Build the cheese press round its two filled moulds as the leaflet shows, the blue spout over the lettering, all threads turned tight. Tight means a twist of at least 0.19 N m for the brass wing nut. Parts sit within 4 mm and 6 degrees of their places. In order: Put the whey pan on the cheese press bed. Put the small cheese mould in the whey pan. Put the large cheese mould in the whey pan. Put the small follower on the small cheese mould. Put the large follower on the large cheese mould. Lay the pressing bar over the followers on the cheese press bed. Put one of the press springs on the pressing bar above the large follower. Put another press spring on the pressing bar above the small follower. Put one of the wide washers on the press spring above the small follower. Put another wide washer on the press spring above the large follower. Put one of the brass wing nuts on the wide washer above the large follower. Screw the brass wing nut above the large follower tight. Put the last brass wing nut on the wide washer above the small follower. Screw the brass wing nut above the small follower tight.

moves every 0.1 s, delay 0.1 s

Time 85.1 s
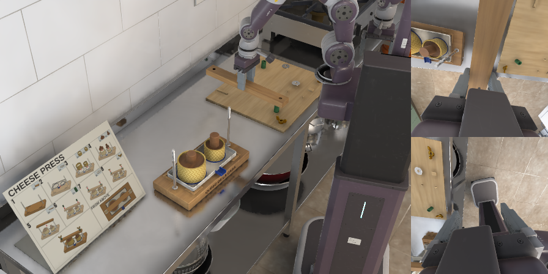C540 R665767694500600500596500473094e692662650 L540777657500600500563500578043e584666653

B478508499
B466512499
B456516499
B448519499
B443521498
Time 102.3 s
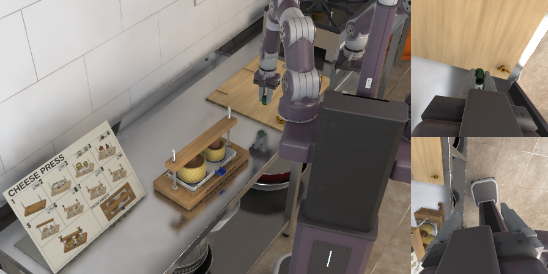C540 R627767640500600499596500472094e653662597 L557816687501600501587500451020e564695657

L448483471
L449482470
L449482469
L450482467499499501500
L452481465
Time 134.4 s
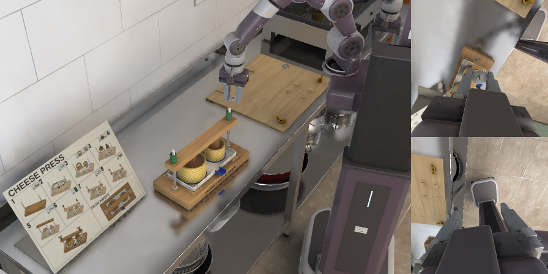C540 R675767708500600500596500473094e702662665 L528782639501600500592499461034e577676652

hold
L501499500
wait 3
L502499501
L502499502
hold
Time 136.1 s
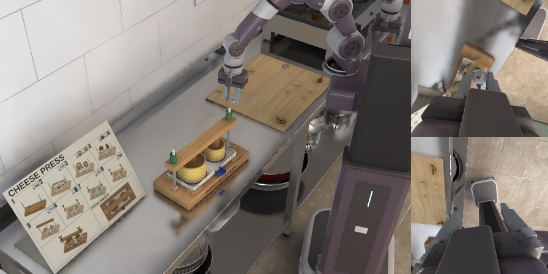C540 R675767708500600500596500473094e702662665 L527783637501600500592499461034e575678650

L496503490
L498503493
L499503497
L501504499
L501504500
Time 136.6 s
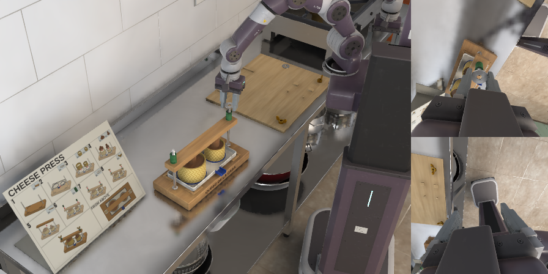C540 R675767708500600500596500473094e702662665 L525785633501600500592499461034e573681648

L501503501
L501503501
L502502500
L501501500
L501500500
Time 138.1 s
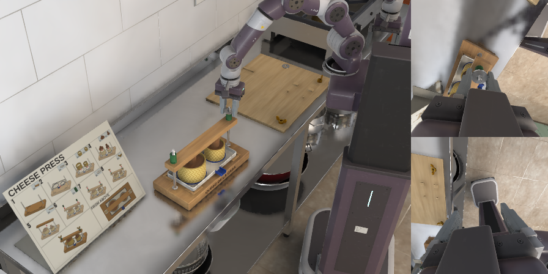C540 R675767708500600500596500473094e702662665 L525791633501600500592499461042e571684648

hold
hold
hold
hold
L504486506
L508475514
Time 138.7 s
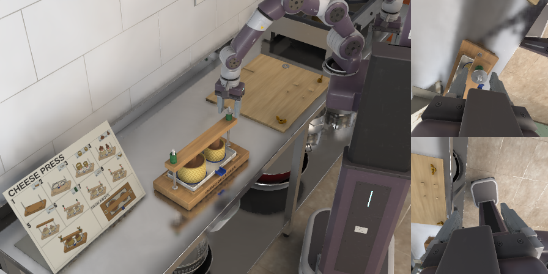C540 R675767707500600500596500473094e702662665 L525789634501600500592499461052e572682649

L517479531
L525491548500501500500
L528503556
L528511556
L528515556
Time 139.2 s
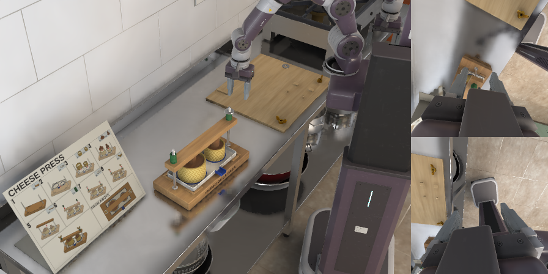C540 R675767708500600500596500473094e702662665 L536786657500600499592500460052e580674661

L528516555501501500500
L528516555
L528517555
L528517556501501499500
L528516556
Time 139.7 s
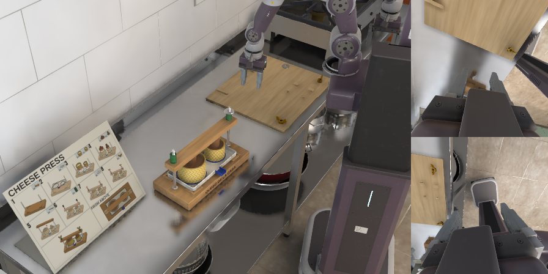C540 R675767708500600500596500473094e702662665 L550795687500600499591499459052e582676679

L529516555
L528516555
L528517556501501500500
L528517556
L528516555
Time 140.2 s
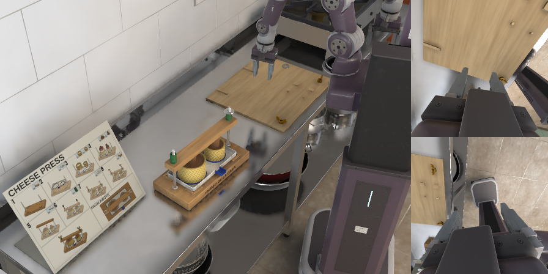C540 R675767708500600500596500473094e702662665 L563804714500600498591499458052e585682695

L528516555
L529517555502501500500
L528516555
L528516555
L528516555501501499500
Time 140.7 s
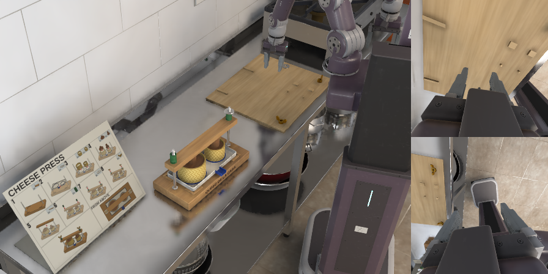C540 R675767708500600500596500473094e702662665 L579814747499600499590500457052e596694719

L528516555
L528516555
L528516554
L527515551501501500500
L521512540
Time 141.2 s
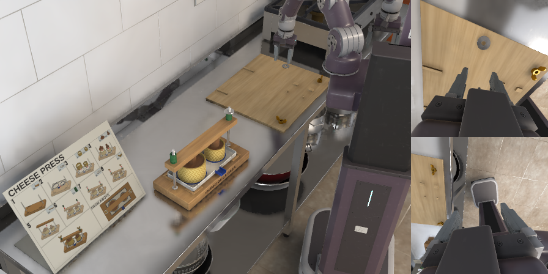C540 R675767708500600500596500473094e702662665 L593823776500600498590499456052e606711734

L515508528
L509504516
L504502508
L502500503
hold
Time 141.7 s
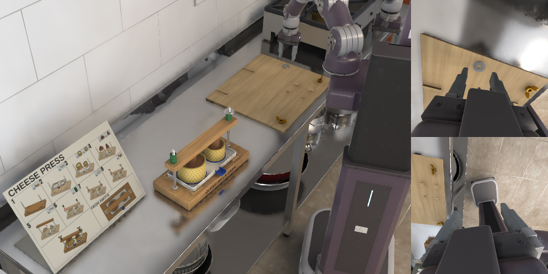C540 R675767708500600500596500473094e702662664 L597825785500600499590500456052e609718738

hold
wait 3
L500499498
hold
L500499498
hold
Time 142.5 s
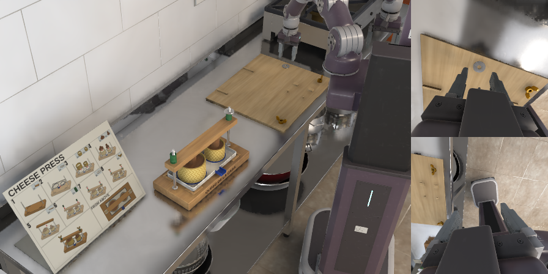C540 R675767708500600500596500473094e702662665 L597826785500600499590500456052e609718738

hold
L500508498
L500518497
L500522498
L500520499
L500514499
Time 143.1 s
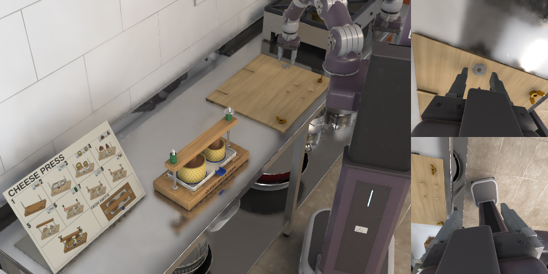C540 R675767708500600500596500473094e702662665 L596832784500600499590500456052e609724739

L500507499
L501502499
hold
hold
hold
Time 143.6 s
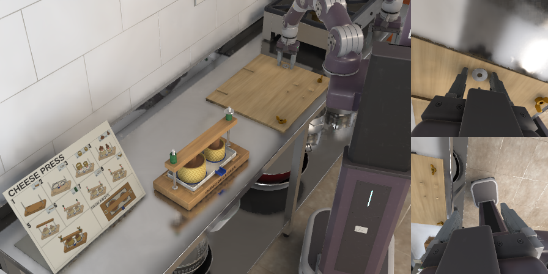C540 R675767708500600500596500473094e702662665 L596837784500600499590500456052e609728739

L500500499
L500501499
hold
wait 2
L501500498500500500460
L501499498500500500460
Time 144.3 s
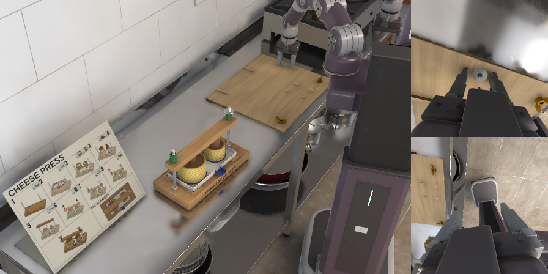C540 R675767708500600500596500473094e702662665 L596837784500600499590500456051e609728739

L501499499500500500462
hold
hold
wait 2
L499484497
L497468492
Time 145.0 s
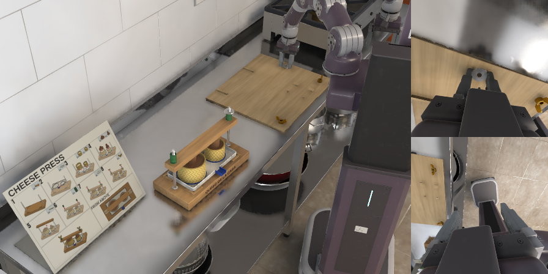C540 R675767708500600500596500473094e702662665 L596836784500600499590500456034e609725739

L491459478
L484458463500501500500
L478463452
L475471447499502500500
L474476444
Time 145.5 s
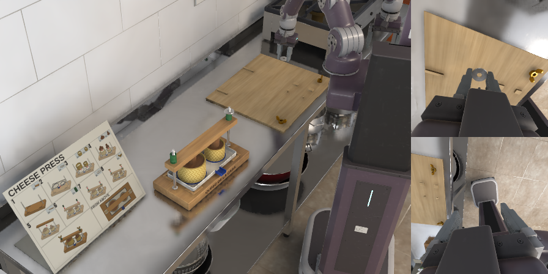C540 R675767708500600499596500473094e702662665 L589817767500600501589500455034e602701727

L474479444499502500500
L474480444499502500500
L474480443499502501500
L473480442499502501500
L473480442499502500500
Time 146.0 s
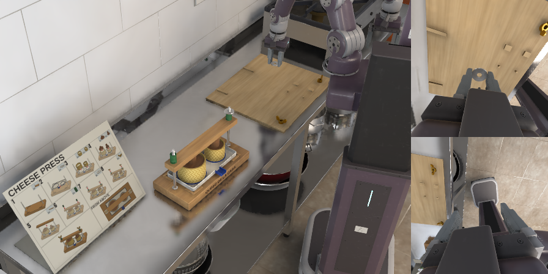C540 R675767708500600499596500473094e702662665 L575806738500600501587500451034e593686709

L474480443499502500500
L474480443
L474480443498502501500
L474480443
L474480443499502500500
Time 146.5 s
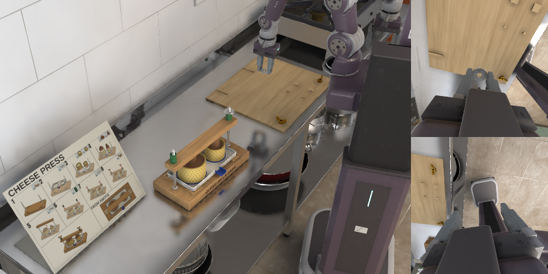C540 R675767708500600499596500473094e702662665 L562797711500600501586500449034e589677692

L473480442499502500500
L473480443
L474479443499502501500
L474480444
L475481446499502500500
